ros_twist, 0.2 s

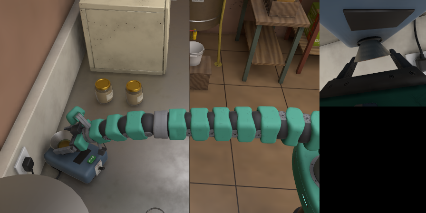R 1010 -87 116, 87 -8 -48, 9 100 0, 95. Camera 622 628 1075, 3 -69 -72, -100 -6 2

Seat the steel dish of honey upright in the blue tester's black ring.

twist: {linear: {x: -0.001, y: 0.000, z: -0.025}, angular: {x: 0.00, y: 0.00, z: 0.00}}
gripper: {position: 0.085}
